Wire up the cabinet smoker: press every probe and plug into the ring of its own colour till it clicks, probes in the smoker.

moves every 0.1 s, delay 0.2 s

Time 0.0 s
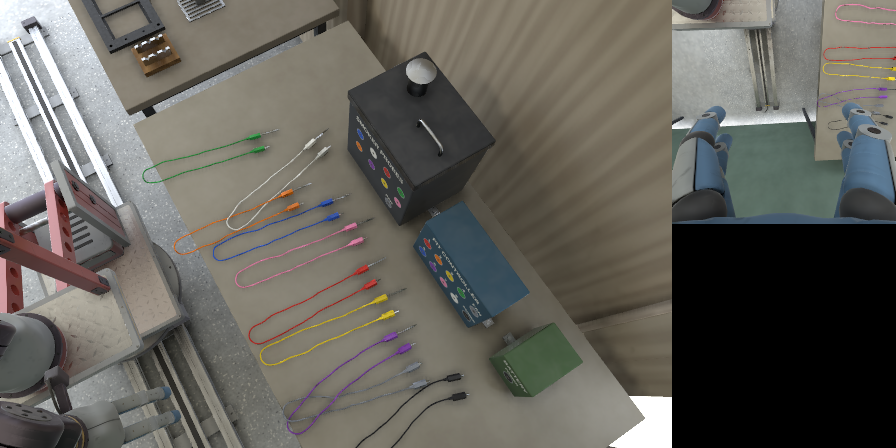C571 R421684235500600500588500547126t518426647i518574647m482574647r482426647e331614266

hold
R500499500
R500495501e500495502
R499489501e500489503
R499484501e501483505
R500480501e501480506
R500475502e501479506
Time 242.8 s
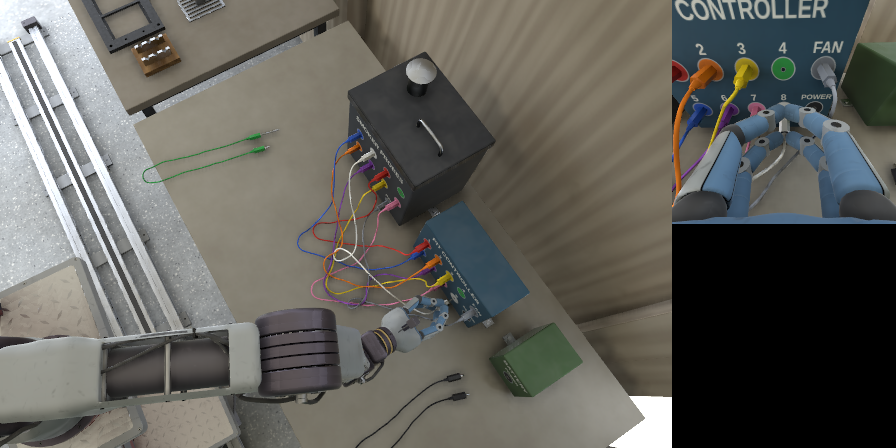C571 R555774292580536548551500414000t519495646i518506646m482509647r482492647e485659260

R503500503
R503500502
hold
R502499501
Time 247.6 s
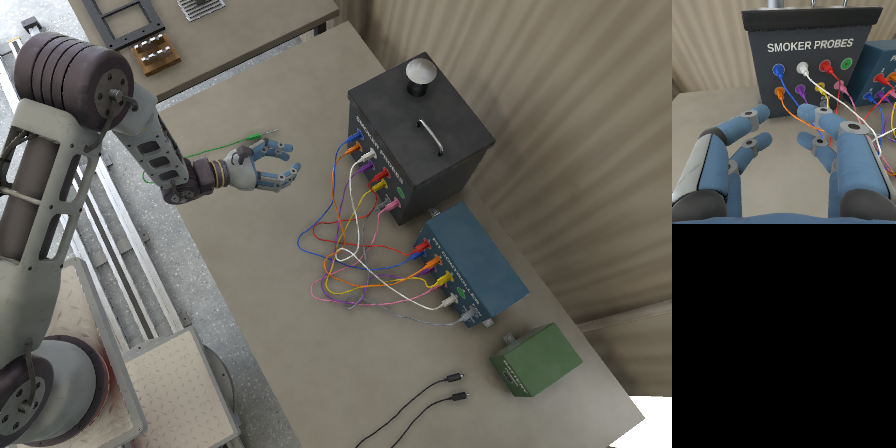C571 R467748376588535533535500406030t519477647i518523646m482523646r482477647e407632345

R462501541500502500500
R463502541
R464506541500501500500
R467514538
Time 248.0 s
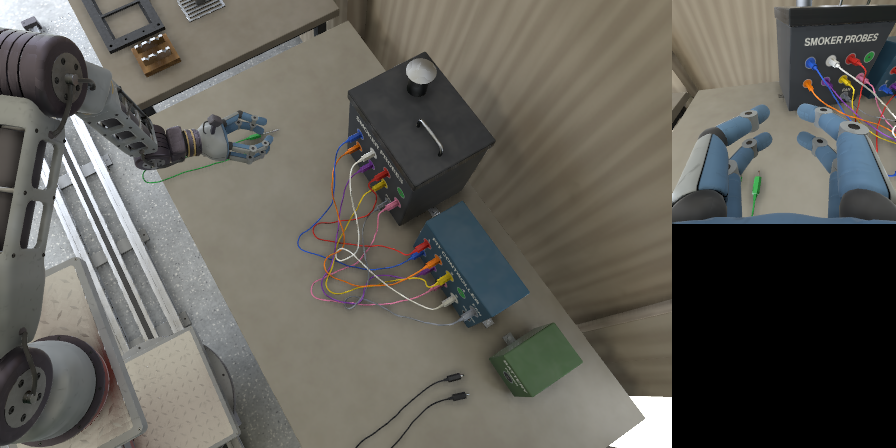C571 R451748393589535530532500405030t519477647i518523646m482523646r482477647e390636350

R476530530
R486543520
R496550511
R501549505
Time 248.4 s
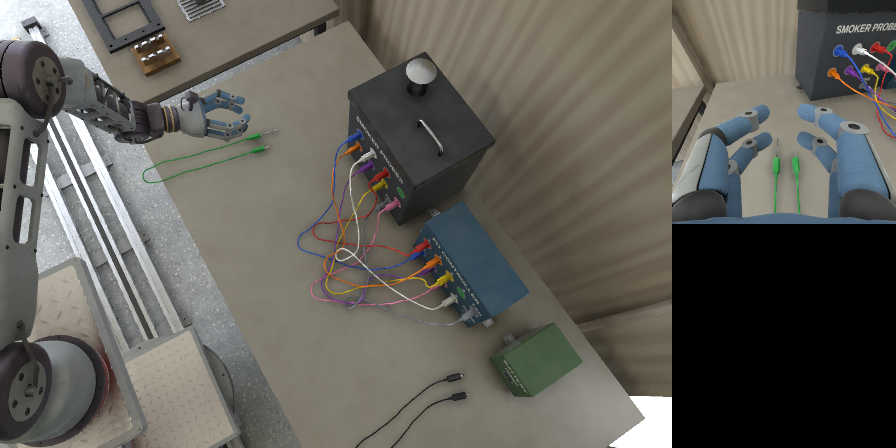C571 R439758408589535529531499405030t519477647i518523646m482523646r482477647e382651354

R504541501
R503531500
R502516501
hold
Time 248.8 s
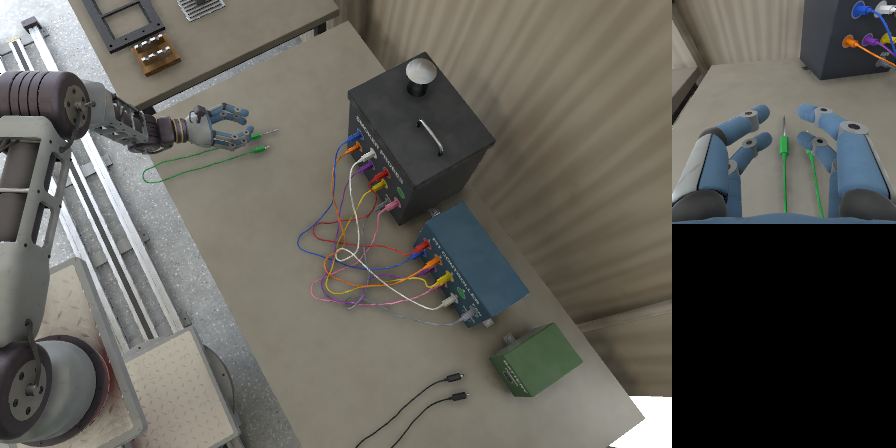C571 R439776410589534529531500405030t519477647i518523646m482523646r482477647e382669355

R500500500500500500500
hold
R500501499t500502500i500499500m500499500r500502500
R498504499t500505500i500495500m500495500r500505500
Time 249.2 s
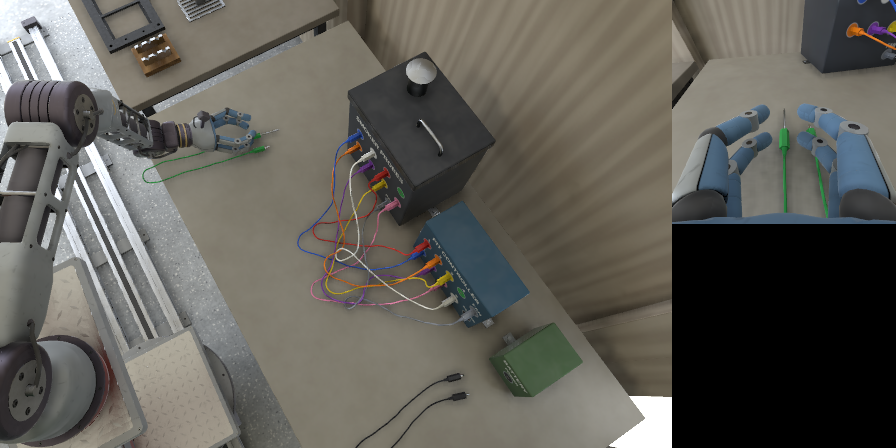C571 R439779410589534529531500405030t519477647i518523646m482523646r482477647e383670355

R496508499t500505500
R496510500t500505500i500495500m500495500r500505500
R499510501t500501500i500499500m500499500r500502500
R500510500t500505498i500494498m500494498r500507498
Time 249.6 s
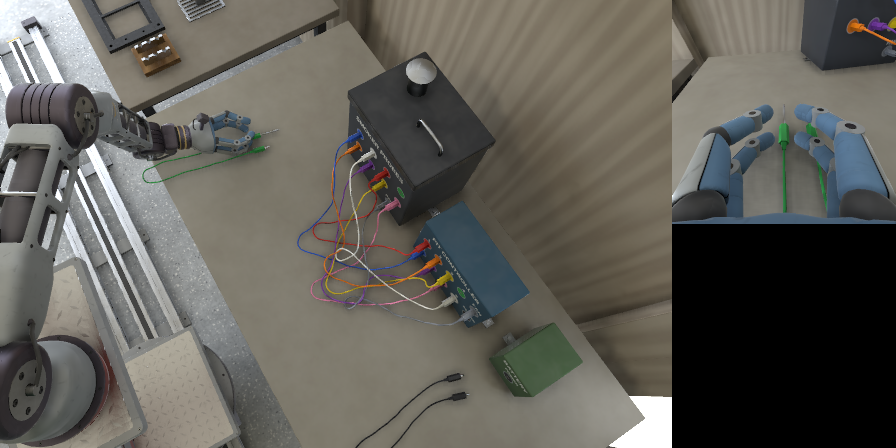C571 R438782410589534529531500405020t519482647i518519646m482519646r482482647e382673355

R500508500t500501500i500499500m500499500r500501500
Rt500502500i500498500m500498500r500502500
Rt500504499i500495498m500494498r500506498
Rt500506498i500492497m500492497r500508497
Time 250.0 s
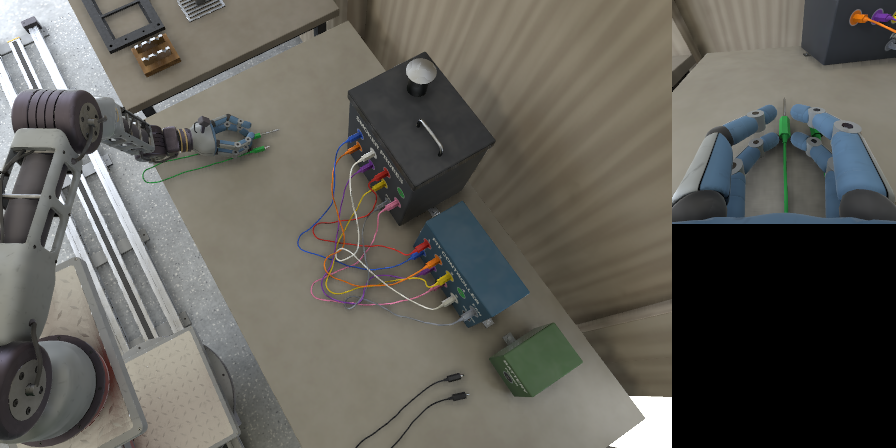C571 R438785410589534529531500405015t519485646i518516646m482516646r482485646e382676355

Rt500508497i500489496m500489496r500511496
Rt500506498i500491497m500492497r500508497
hold
Ri500497499r500507497
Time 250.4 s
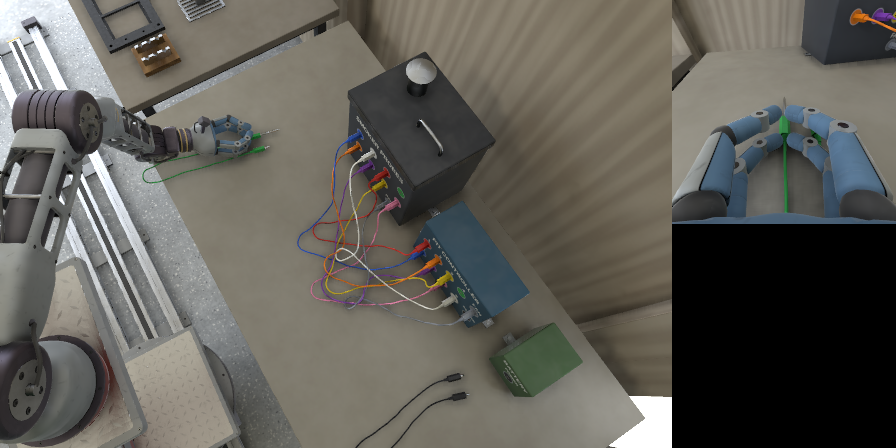C571 R438785410589534529531500405000t519492644i518506643m482510644r482491644e382676355

Rt500496502i500506503m500501501r500499501
hold
Rt500498501i500503501m500499500r500501500
Rt500503498i500495497m500493497r500507497
Rt500507497i500490496m500490496r500510496
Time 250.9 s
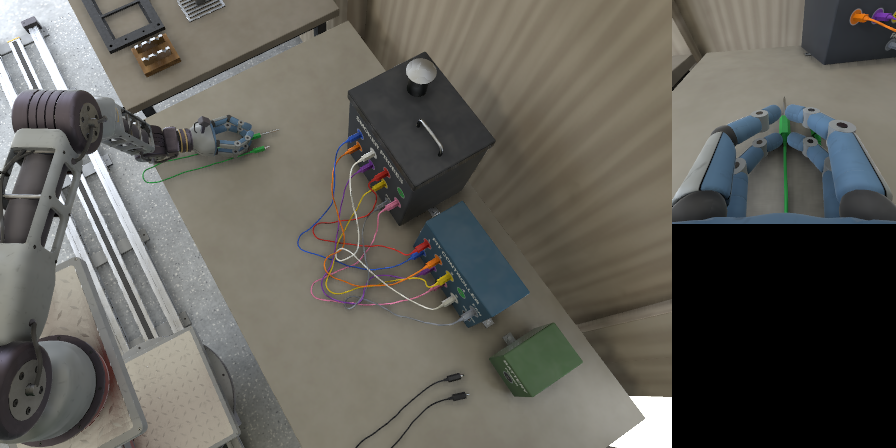C571 R438785410589534529531500405005t519489645i518510645m482511645r482490645e382676355

Rt500506498
Ri500495499m500491497
Rt500498501i500504502m500499500r500501500
hold
Rt500500501i500500501m500496499r500504499
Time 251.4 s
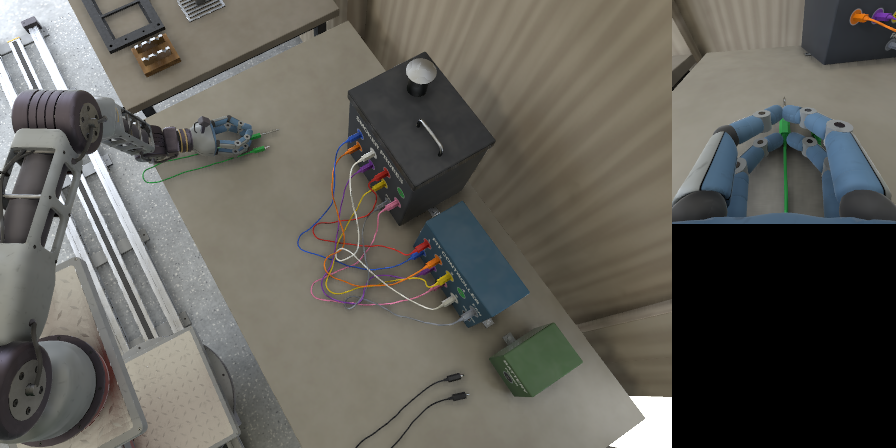C571 R438785410589534529531500405000t519493644i518506643m482510645r482491645e382676355

Rt500505499i500494498m500491497r500509497
Rt500506498i500492497m500490496r500510496
Rt500506498i500492497m500489496r500511496
Rt500505498m500488496
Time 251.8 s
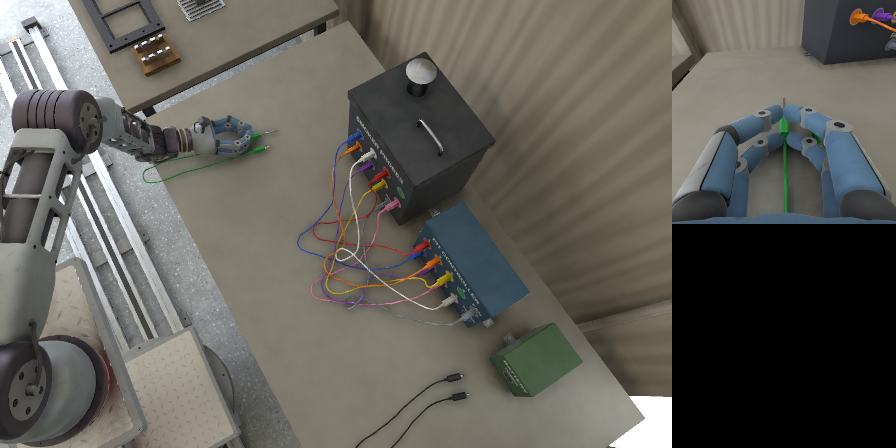C571 R438785410589534529531500405000t519494645i518506644m482510645r482491645e382676355

Rt500505498r500512495
Ri500492497m500488495
Rt500506498m500488495
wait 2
Rt500506497m500487495r500513495
Ri500491496
hold
Rt500506497r500513494
hold
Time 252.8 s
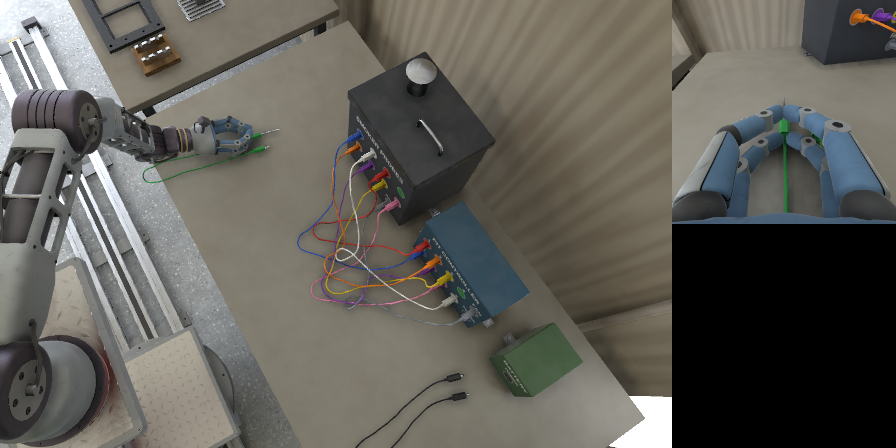C571 R438785410589534529531500405000t519494645i518506645m482510646r482491646e382676355

R500499500
R500489499
R499476498
R501462497
R503453495
R506448494
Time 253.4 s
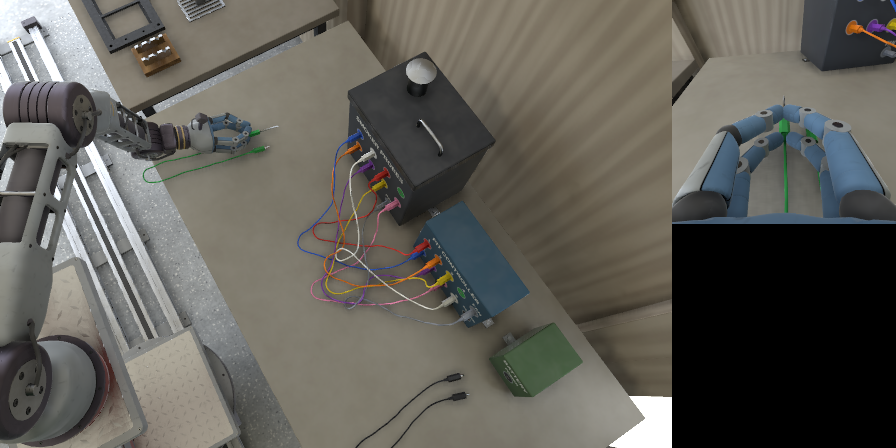C571 R438776409589535530532500405000t519494645i518506645m482510646r482491646e382666355

R508447493500499500500
R511448490500498500500
R515450486500497500500
R522459478500497499500
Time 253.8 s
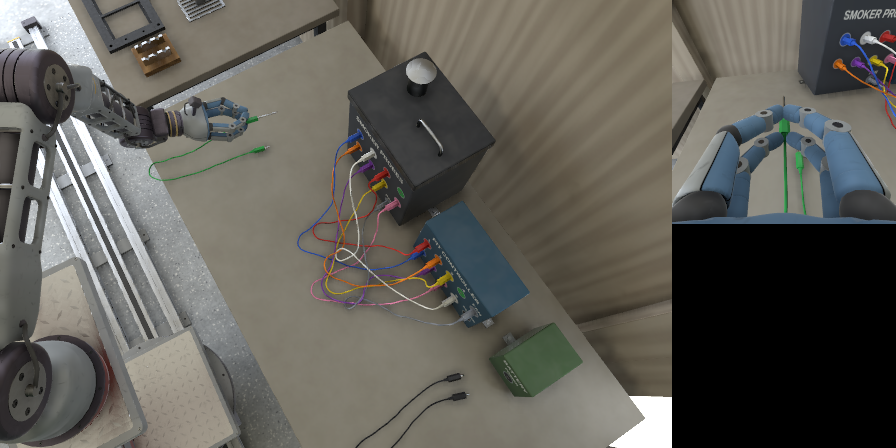C571 R441753406588535531534500406000t519494645i518506645m482510646r482491646e384643352

R530470470500496499500
R536484465500496500500
R539493462500496500500
R540498462500495500500
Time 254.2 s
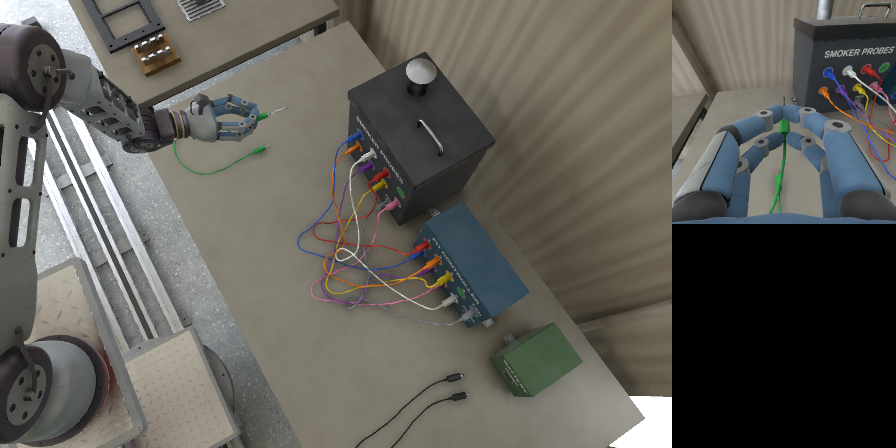C571 R453740394586535537539500408000t519494645i518506645m482510646r482491646e395627346

R540499461500495500500
R540500461500496500500
R539500461500496500500
R539499461500496500500
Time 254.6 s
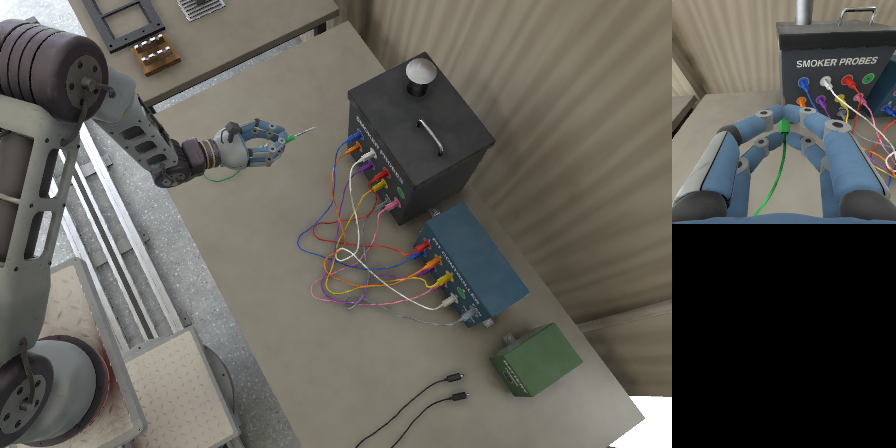C571 R470739378583535543545500411000t519494645i518506645m482510646r482491646e413623339

R540499461500496500500
R540499462
R540499462500499499500
R539499462
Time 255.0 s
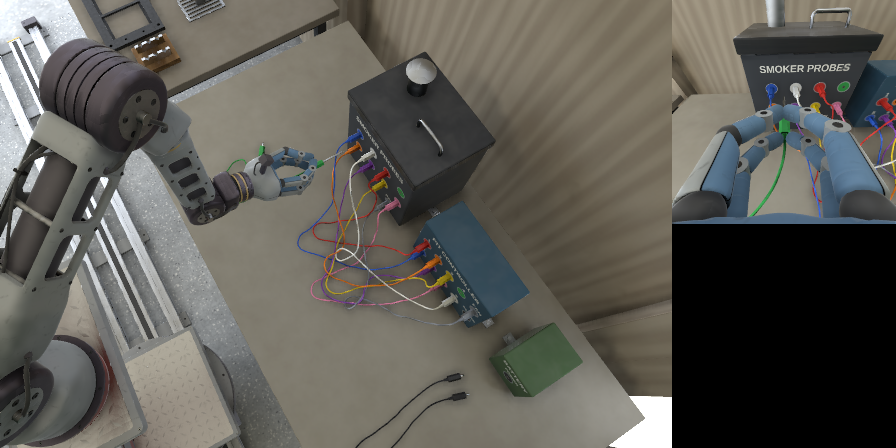C571 R487739361581535547550500413000t519494645i518506645m482510646r482491646e434622328

R539500462
R539503465
R537509470
R528515482
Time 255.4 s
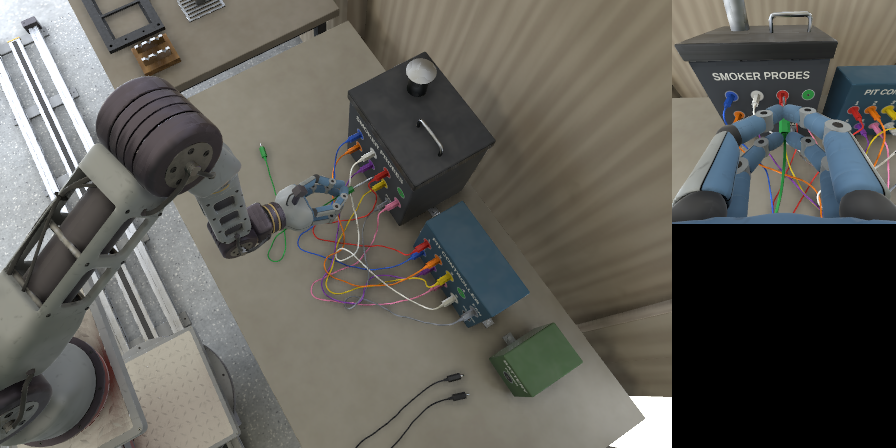C571 R503739345581535547550500414000t519494645i518506645m482510646r482491646e451623314

R517519494
R509513500
R503505500
hold
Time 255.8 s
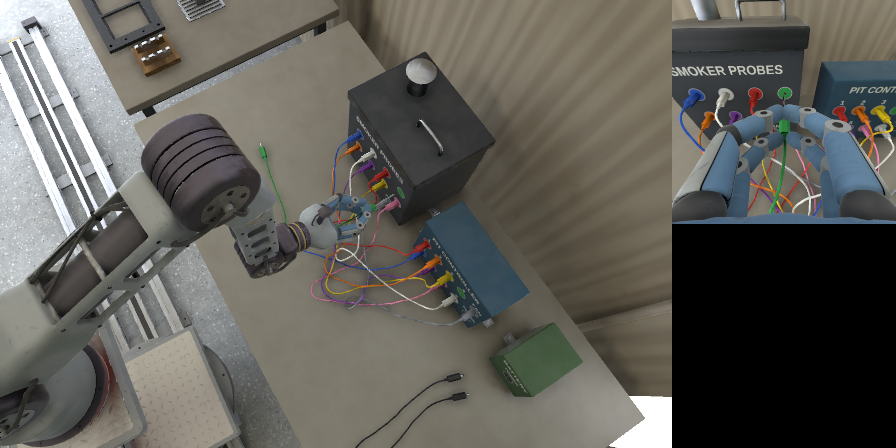C571 R512746340581534547550500414000t519494645i518506645m482510646r482491646e459629309

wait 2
R503499502500500501500
R506499504499500502500
R506499504
R505499503
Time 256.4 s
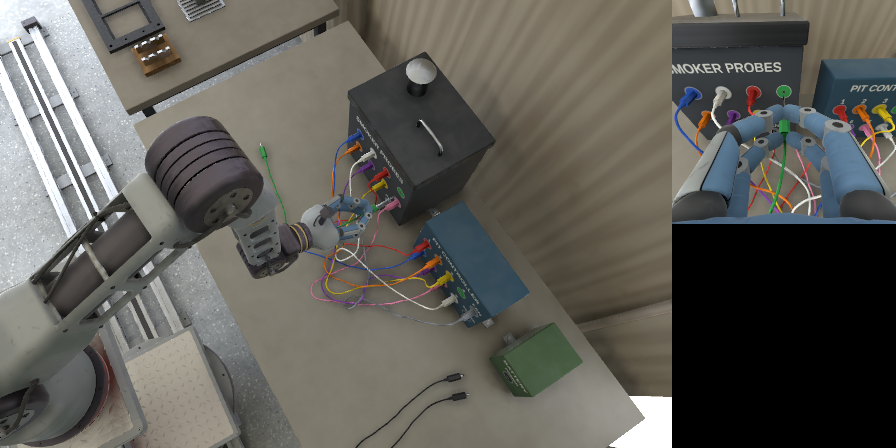C571 R513746341581535547550500414000t519494645i518506645m482510646r482491646e458628308

R504500502
R503500502
R503500502
R503500502
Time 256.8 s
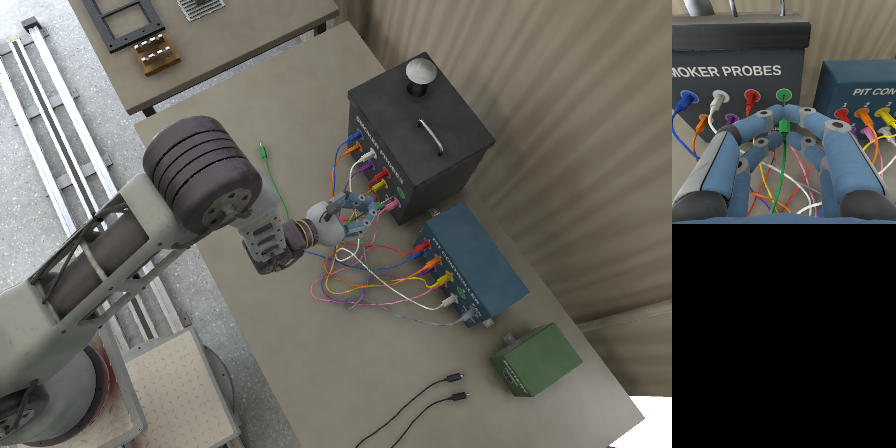C571 R515745342581536547550500414000t519494645i518506645m482510646r482491646e459628308

R502500501
hold
hold
hold
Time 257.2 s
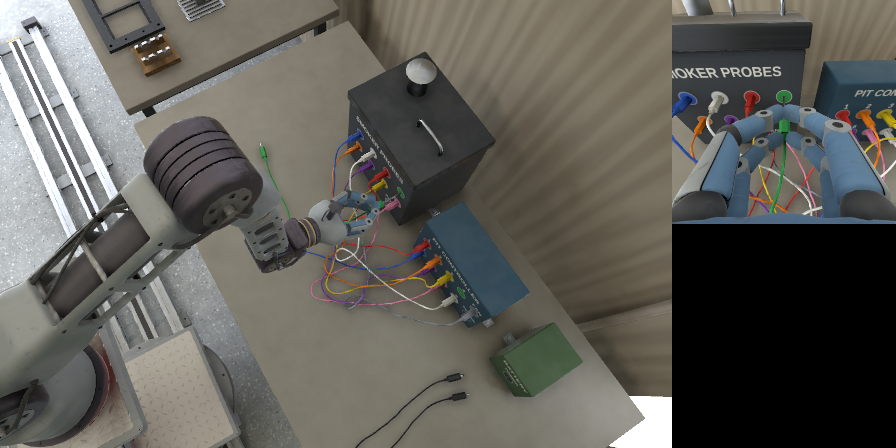C571 R516745343581536547550500414000t519494645i518506645m482510646r482491646e459628308

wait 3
R506500504
R512500507
R514500508
R514499508
R514499508
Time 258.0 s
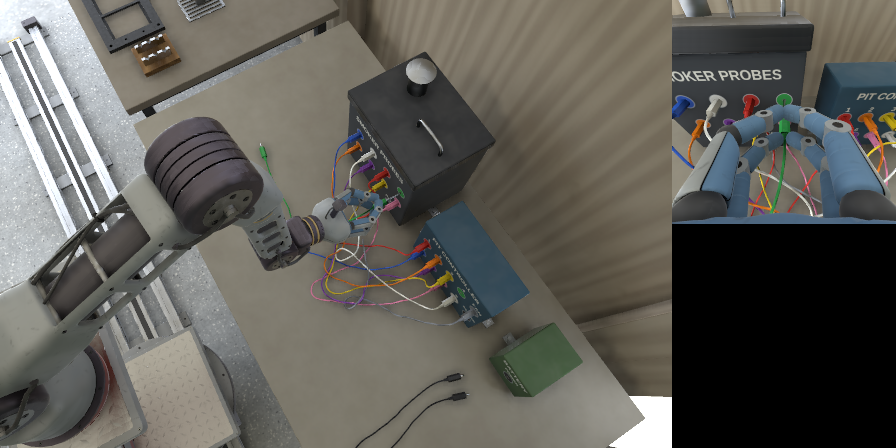C571 R519745345581536547550500414000t519494645i518506645m482510646r482491646e459629308

R515499509
R517498510
R520498512
R518500511
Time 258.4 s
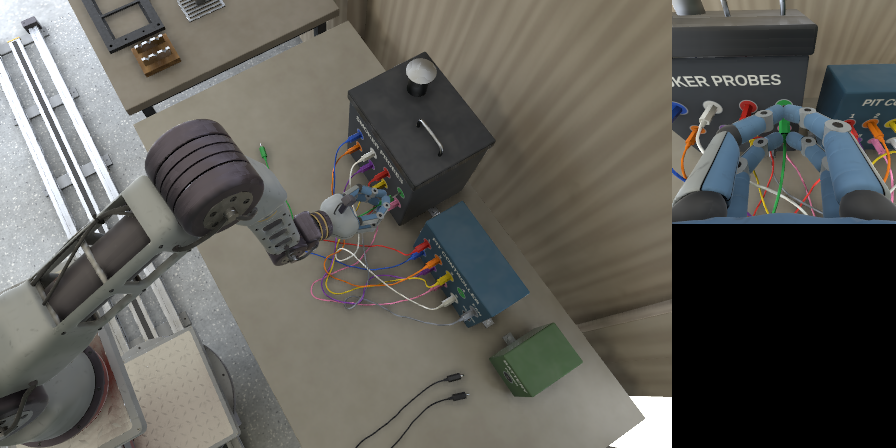C571 R522746346580538546550500414000t519494645i518506645m482510645r482491645e459628307

R514499508
hold
R508499504
hold
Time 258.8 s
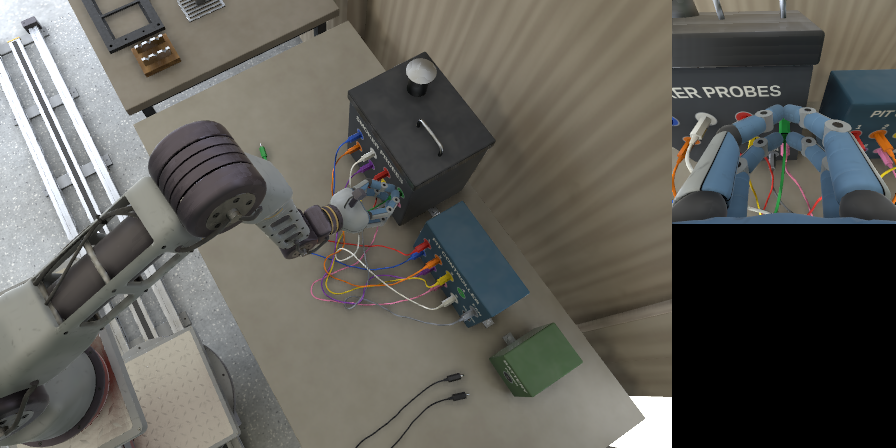C571 R527745349580538547550500414000t519494645i518506645m482510645r482491645e460629307

hold
hold
hold
R503500502i500492496m500488495r500513495
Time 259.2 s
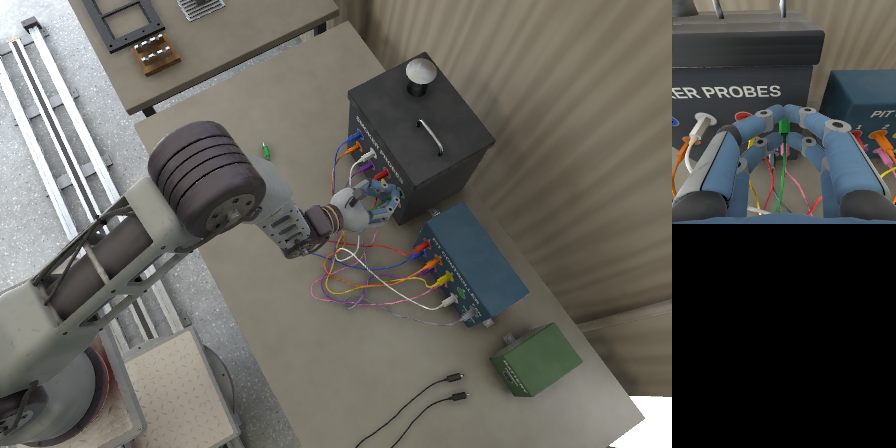C571 R527745349580538547550500414000t519494645i518506645m482510645r482491645e460629307

R497500499t500500499i500498499m500494498r500506498
R490496495t500490501i500510501m500506500r500494500
R482492492t500484501i500517502m500512501r500486501
R470488495500498500500t500486501m500514501r500484501
R460489500500495500500r500490501
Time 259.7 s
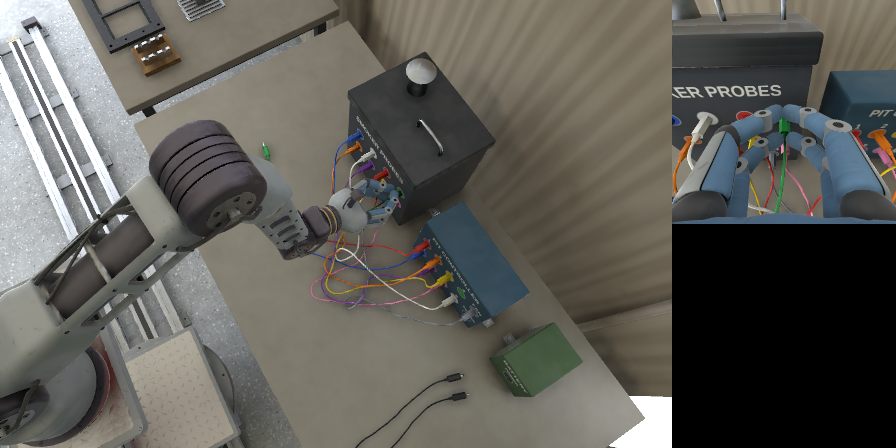C571 R524744348580537547550500414005t519489646i518510645m482511645r482490645e459627307

R457495510500490500500
R460502519501485500500
R465506523501482500500
R469507522501481500500
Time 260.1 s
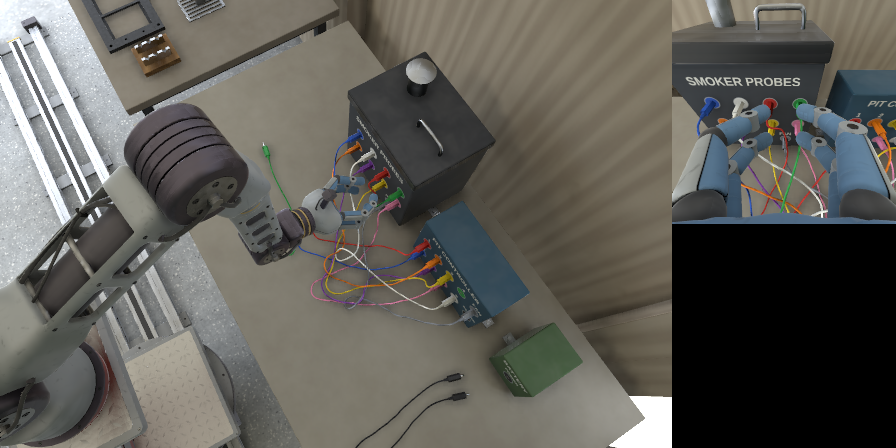C571 R508741350575537555559500419029t519478646i518522647m482523646r482478646e454624311

R473508521500481500500
R475508520500481500500
R476507519501481500500
R477507519501481500500
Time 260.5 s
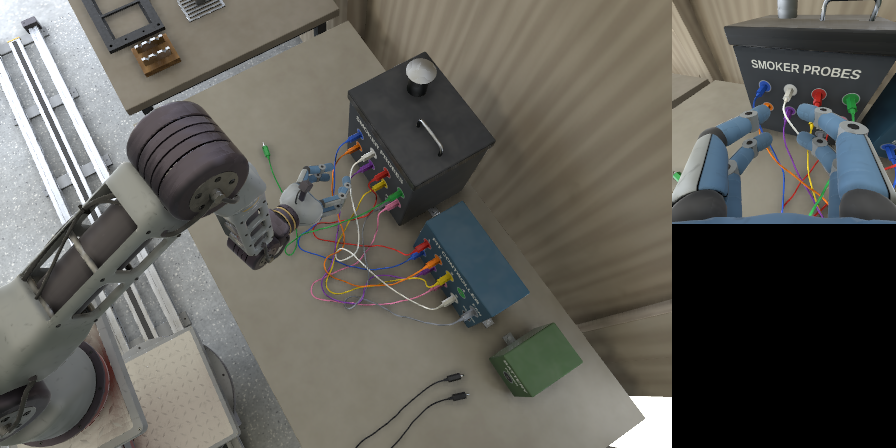C571 R494744360557536573579500438029t519478646i518523647m482523646r482478646e455627311

R478507518500482500500
R478507518500482500500
R478506519500481500500
R478507519501481500500
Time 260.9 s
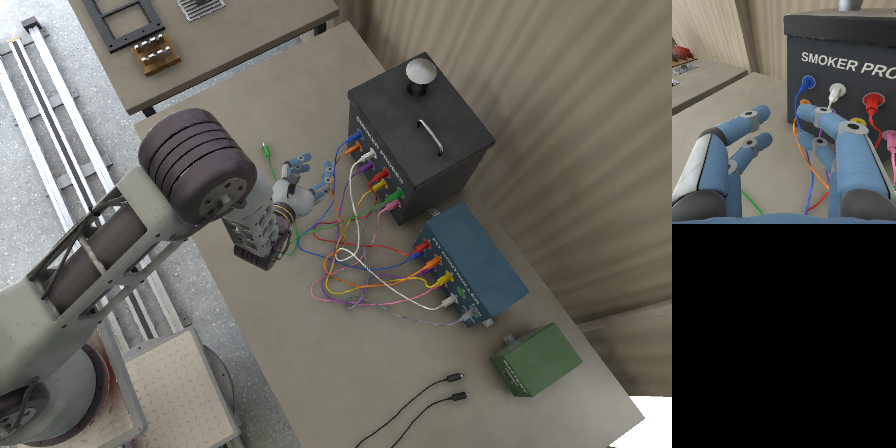C571 R483747369536536586592500461029t519478646i518523647m482523646r482478646e457630311

R478507519501481500500
R477507519500481500500
R476506520500481500500
R475507521500482500500
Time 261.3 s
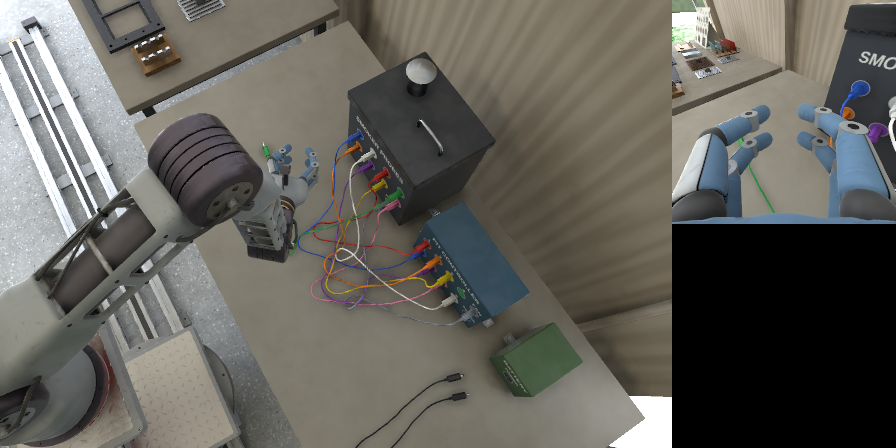C571 R473750378511535593599500488029t519478646i518523647m482523646r482478646e458634312

R474510523500482500500
R473514524500482500500
R474524525501482500500
R476533523501484500500
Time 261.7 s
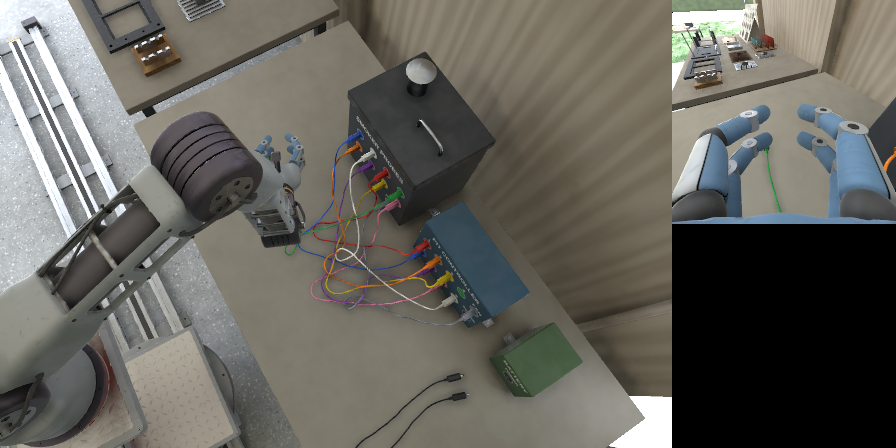C571 R461753387486535593599500515029t519478646i518523647m482523646r482478646e456640317

R483542518500491500500
R491545511500497500500
R496539506
R498529503
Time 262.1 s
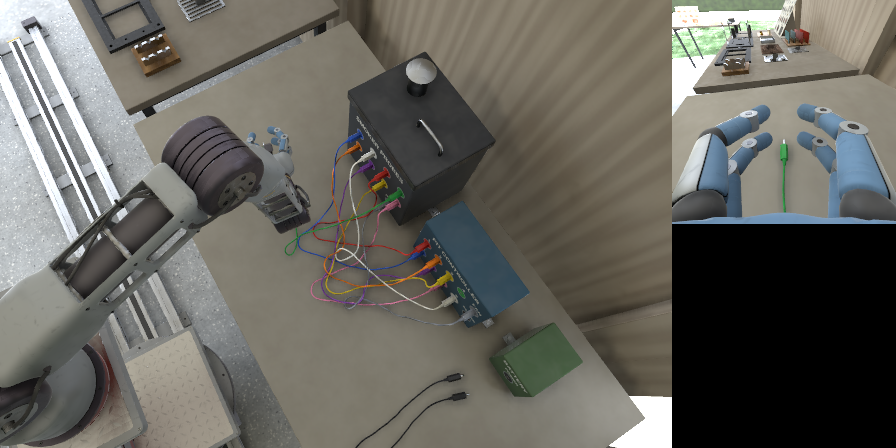C571 R452768396469534589594500533029t519478646i518523647m482523646r482478646e455658324

R499516502
hold
hold
hold
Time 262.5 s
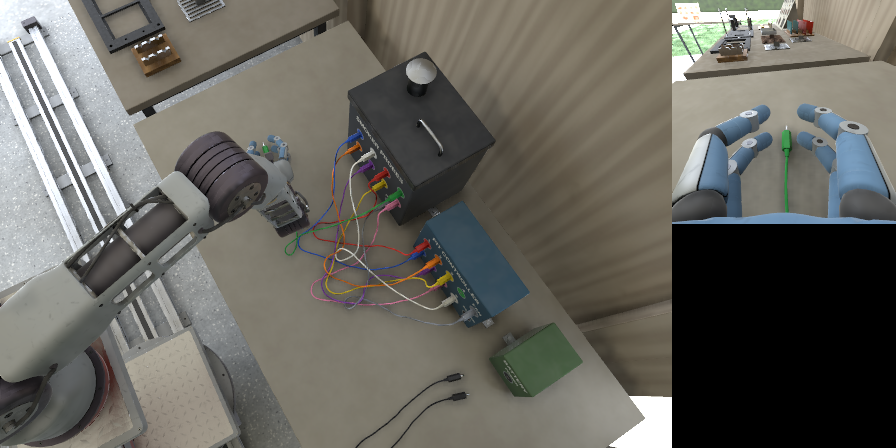C571 R451779397469534589594500533029t519478646i518523647m482523646r482478646e454666324

R502504497t500503500i500497500m500497500r500503500
R503509495t500504500i500495500m500496500r500505500
R503511496t500504500i500495500m500496500
R501510499t500504500i500495500m500496500r500504500
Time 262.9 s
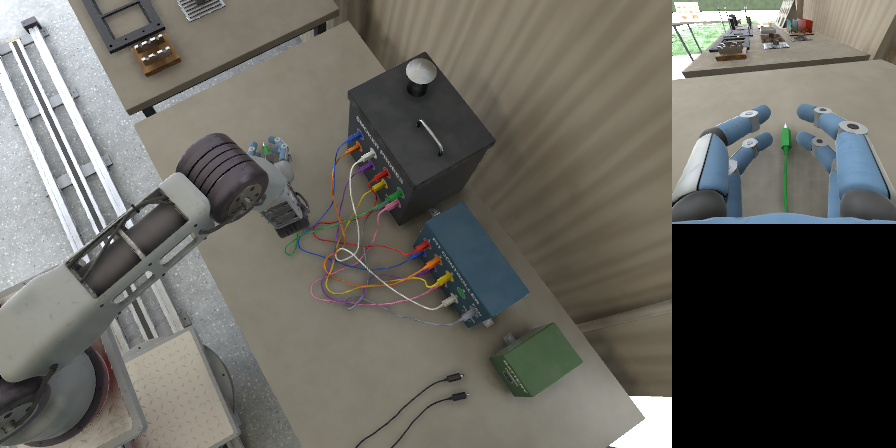C571 R452781396469534589594500533025t519480646i518521647m482521646r482480646e455668324

R500509500t500501500i500499500m500499500r500501500
R500507500t500504499i500494498m500494498r500506498
R500504500t500500501i500499500m500499500r500501500
Rt500500501i500499500r500501500
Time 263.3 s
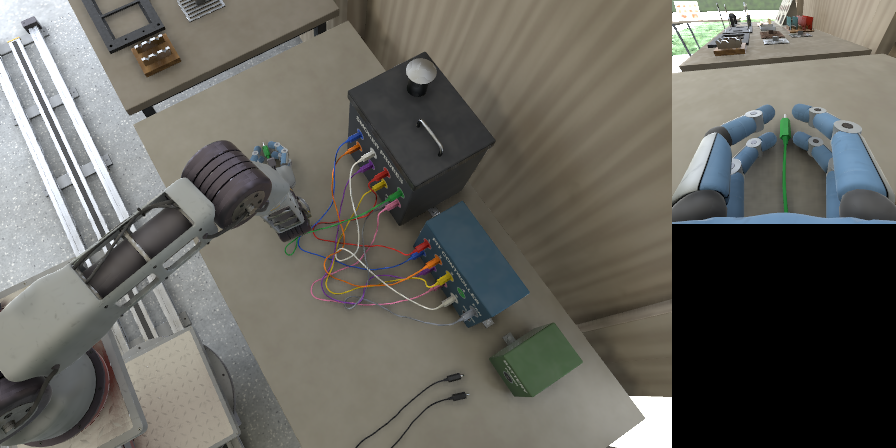C571 R452785396469534589594500533017t519483646i518516646m482518646r482483646e455671324

Rt500503499i500495499m500495499r500505499
Rt500507497i500491497m500491497r500508497
Rt500509497i500488496m500488496r500511496
Rt500507498i500490497m500491497r500509497
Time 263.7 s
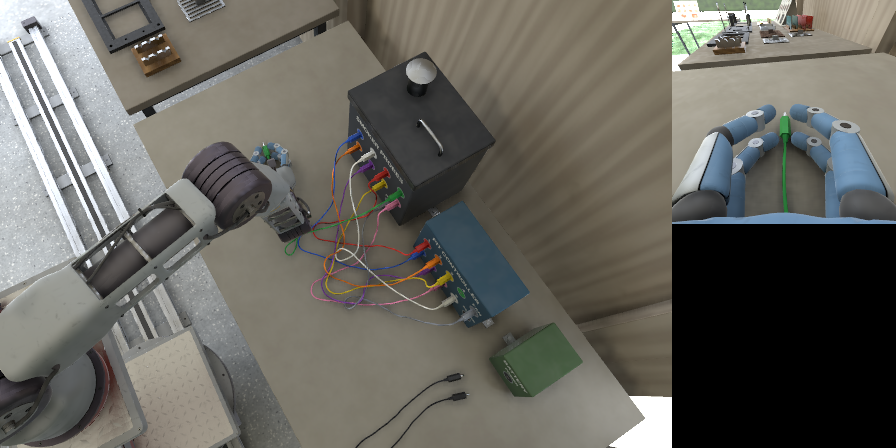C571 R452785396469534589594500533008t519487645i518511645m482513645r482489645e455672324

Ri500493498m500492498r500508498
Rr500508497
Rt500497501i500505501m500501500r500499500
Ri500505502m500501500
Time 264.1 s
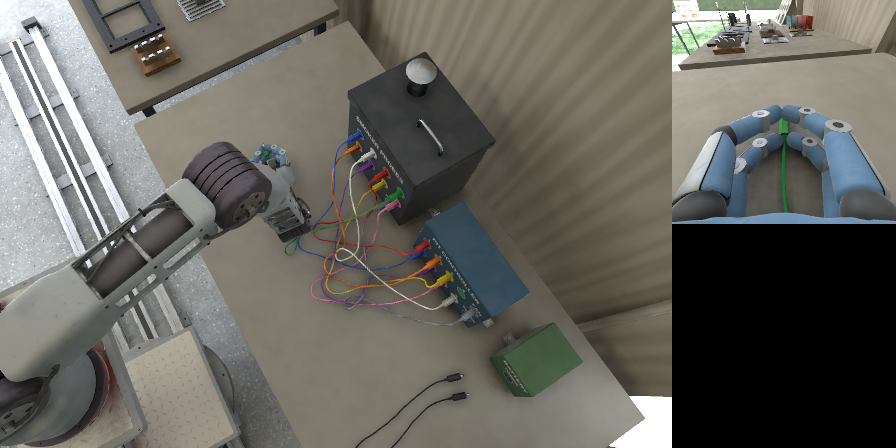C571 R452785396469534589594500533000t519491644i518504643m482510645r482491645e455672324

hold
Rt500502499i500497499m500496498r500505498
Rt500505498i500492497m500492497r500509497
Ri500492496m500492497
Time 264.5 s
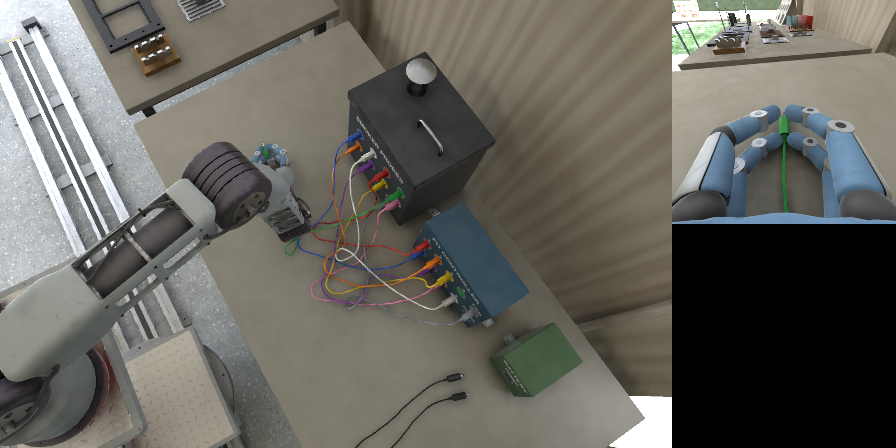C571 R452785396469534589594500533003t519489645i518508645m482511645r482490644e455672324

Rt500504499m500491497r500509497
Rt500501500i500499499m500495498r500505498
Rt500498501i500504502m500499500r500501500
hold
Rt500499500i500500501m500497499r500502499
Rt500504499i500494498m500492497r500507497
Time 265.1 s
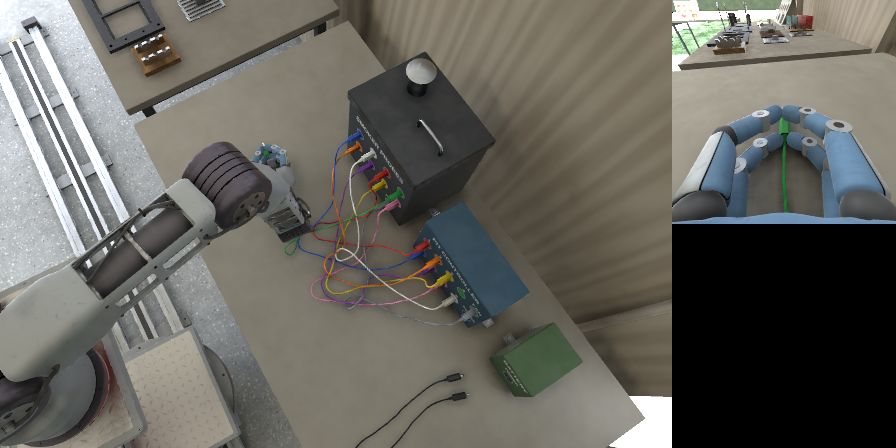C571 R452785396469534589594500533000t519491645i518506644m482510645r482491645e455672324

Rt500505498i500492496m500491496r500509496
Rt500505498i500493496m500490496r500510496
Rt500502500i500497499m500494498r500506498
Rt500504499i500495498m500490497r500510497
Rt500505498i500494497m500490496r500510496
Rt500505498i500493497m500489496r500511496
Rt500505498i500492497
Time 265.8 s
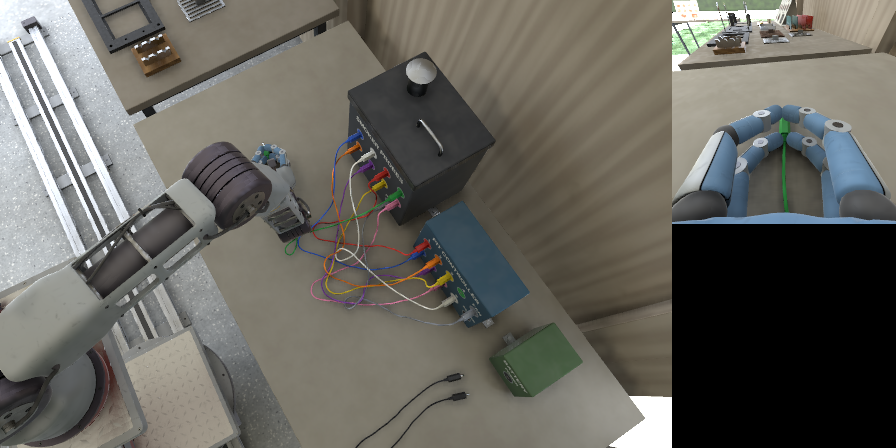C571 R452785396469534589594500533000t519493645i518505644m482510646r482491646e455672324

hold
Rr500511495
Rm500488495
hold
Rt500506498
hold
Rr500512495
Ri500492496
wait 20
R501489499
R502477497
R504463495
R505455494
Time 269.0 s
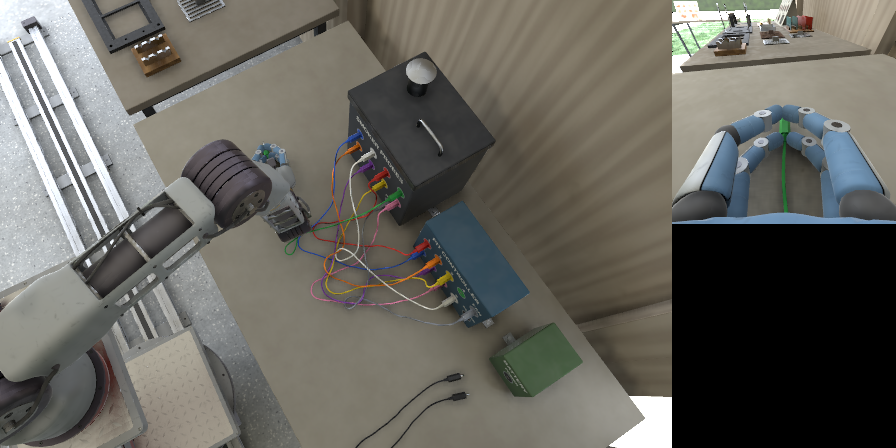C571 R452780395469534589594500533000t519493645i518505644m482510646r482492646e456667323

R506449493
R507448493500500500500
R508449491500504500500
R510451488500509500500
